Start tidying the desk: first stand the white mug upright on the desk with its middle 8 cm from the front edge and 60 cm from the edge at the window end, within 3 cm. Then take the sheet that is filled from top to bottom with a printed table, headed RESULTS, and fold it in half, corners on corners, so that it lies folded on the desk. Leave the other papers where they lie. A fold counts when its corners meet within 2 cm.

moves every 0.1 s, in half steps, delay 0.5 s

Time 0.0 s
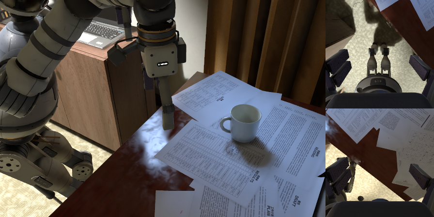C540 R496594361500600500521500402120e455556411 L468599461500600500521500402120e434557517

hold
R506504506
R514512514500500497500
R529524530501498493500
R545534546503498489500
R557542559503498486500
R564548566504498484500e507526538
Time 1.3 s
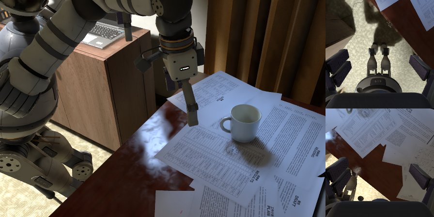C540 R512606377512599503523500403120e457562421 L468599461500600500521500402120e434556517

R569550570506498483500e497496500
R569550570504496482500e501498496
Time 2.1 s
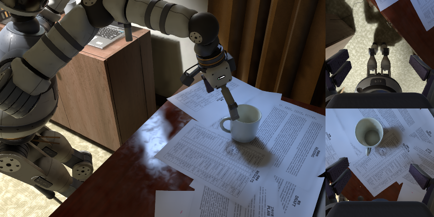C540 R538626403531595509526500404120e458568426 L468599461500600500521500402120e434557517

R503500500
hold
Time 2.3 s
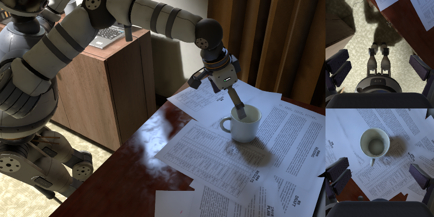C540 R544631409536593510527500404120e459568425 L468599461500600500521500402120e434557517

hold
R503504500
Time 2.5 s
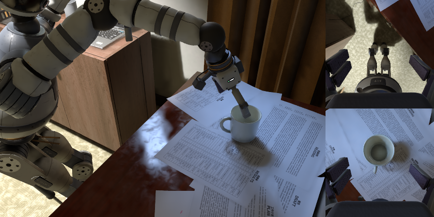C540 R547633413538592511528500404120e461568423 L468599461500600500521500402120e434557517

R507512501
R513528504
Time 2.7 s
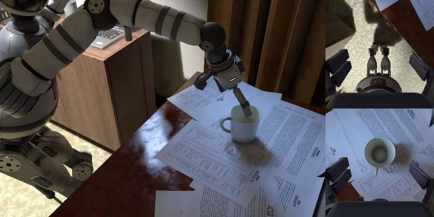C540 R548633413539592511528500404120e461568422 L468599461500600500521500402120e434556517

R518544504
R523558506
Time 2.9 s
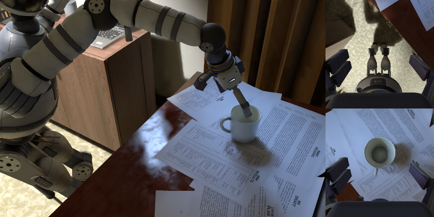C540 R548633413539591511528500404120e461568422 L468599461500600500521500402120e434556517

R527562507
R527562507
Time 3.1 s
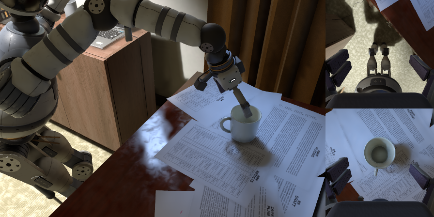C540 R548634413539591511528500404120e461568422 L468599461500600500521500402120e434556517

R525558506
R521548504
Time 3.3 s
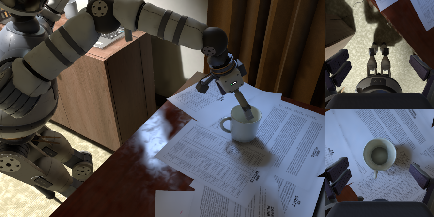C540 R550637414539592511528500404120e462570422 L468599461500600500521500402120e434556517

R514534503
R508518503
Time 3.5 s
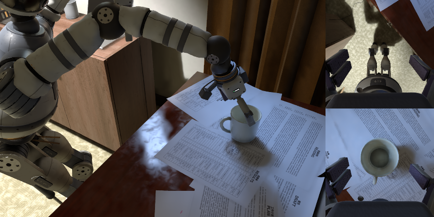C540 R552643414538592511528500404120e465574421 L468599461500600500521500402120e434556517

hold
hold
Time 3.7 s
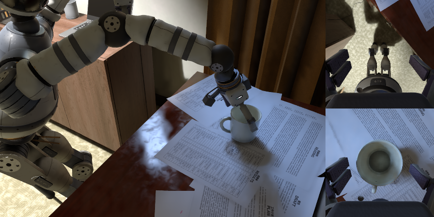C540 R555650415538592511528500404120e468578420 L468599461500600500521500402120e434556517

R500500500500500500460
R500500500500500500460
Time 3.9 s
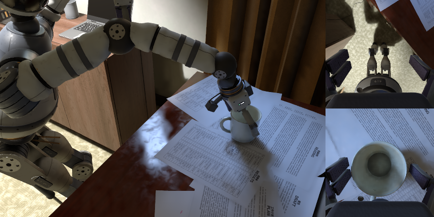C540 R557655415538592511528500404120e470584419 L468599461500600500521500402120e434556517

R500500500500500500460
hold
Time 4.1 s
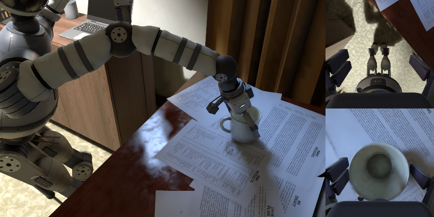C540 R557656416539592511528500404120e471585418 L468599461500600500521500402120e434556517

R500500500500500500460
R500500500500500500476
hold
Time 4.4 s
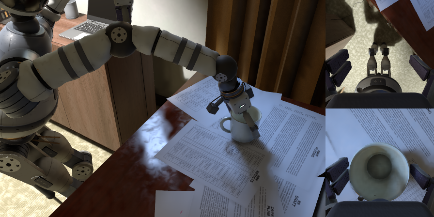C540 R557656416539592511528500404120e471585418 L468599461500600500521500402120e434556517

R500496500
R500486500
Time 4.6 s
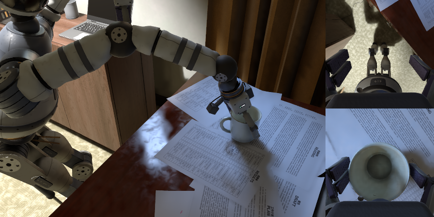C540 R557656416539591511528500404095e471585418 L468599461500600500521500402120e434556517

R500472500
R500460500
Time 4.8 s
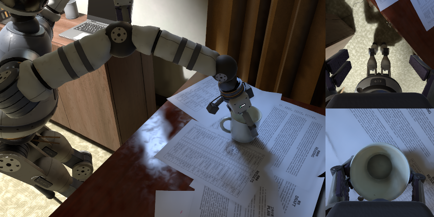C540 R557656416539591511528500404088e471585418 L468599461500600500521500402120e434556517

R500460500
R500468500
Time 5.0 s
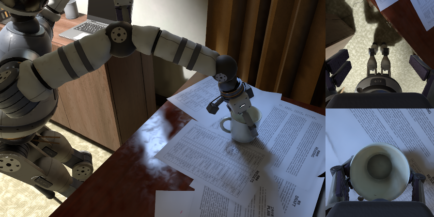C540 R557656416539591511528500404088e471585418 L468599461500600500521500402120e434556517

R500480497
hold
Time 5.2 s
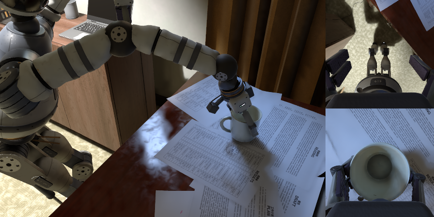C540 R558653416539591511528500404088e470583418 L469599461500600500521500402120e434556517

R500496500
hold
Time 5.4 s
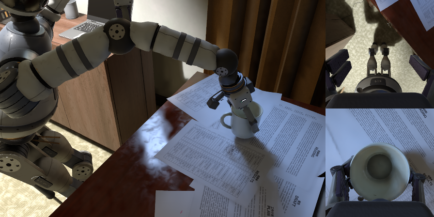C540 R558650416539591511528500404088e470582418 L468599461500600500521500402120e434556517

hold
R492498497500498500500e496496510
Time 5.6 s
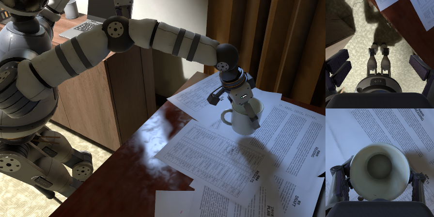C540 R558647416539591511528500404088e469581418 L468599461500600500521500402120e434556517

R477498491500496500500
R456498481500490500500
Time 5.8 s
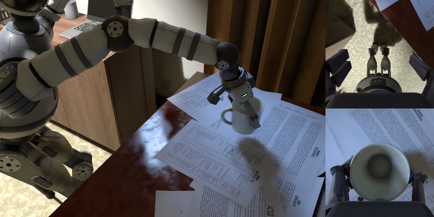C540 R558647415539591511528500404088e469581418 L468599461500600500521500402120e434556517

R432500474500484500500
R413498465499480501500
R403498461500478503500
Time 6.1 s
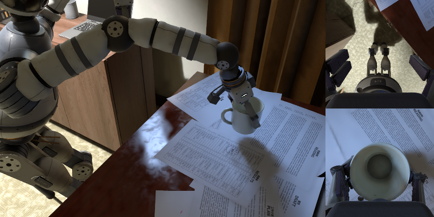C540 R558647416539591511528500404088e469581418 L468599461500600500521500402120e434556517

R399500459500476503500e459434476
R399502459500476503500
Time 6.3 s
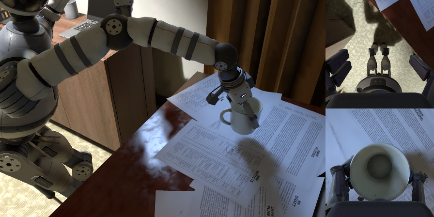C540 R556647415539591512529500404088e468579419 L469599461500600500521500402120e434556517

R397502461499476504500
R397496461501476504500
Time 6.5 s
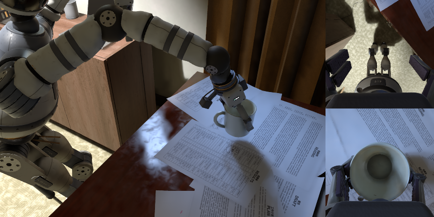C540 R547647411539591515536500407088e463569420 L469599461500600500521500402120e434556517

R396500459501476504500e462452453
R397502461500476503500e466464469
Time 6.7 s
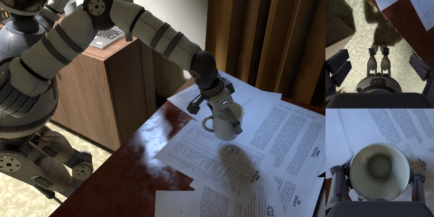C540 R540647408539591517541499409088e460565419 L468599461500600500521500402120e434556517

R399502459499476504500e475480503
R399500459500476503500e486494522
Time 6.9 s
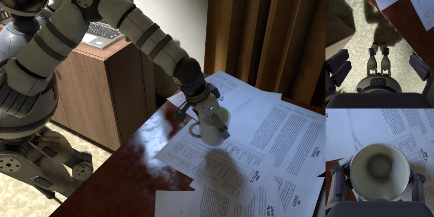C540 R527647403537591521551499414088e454555413 L469599461500600500521500402120e434557517

R399500459500476503500e491502525
R399500459499476501500e494502514
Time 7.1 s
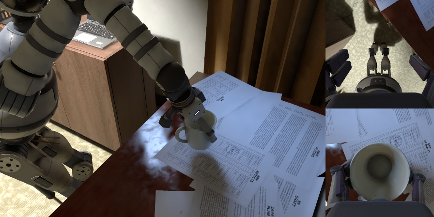C540 R519647400535591523556499417088e452552410 L468599461500600500521500402120e434557517

R401504459499476501500e500502500
R408506464500478503500e506502489
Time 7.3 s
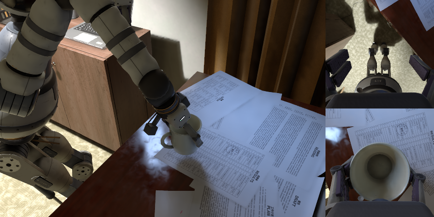C540 R506647395532591526564499424088e446547406 L468599461500600500521500402120e434556517

R418516468500484503500e521512493
R431526472500490503500e538526496
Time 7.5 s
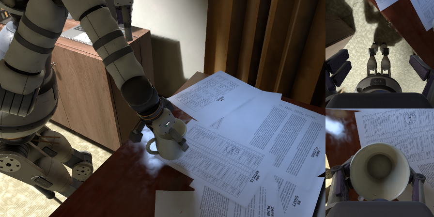C540 R498647392530591528569500428088e446547408 L468599461500600500521500402120e434556517

R451532478e545534498
R469532486e545538500
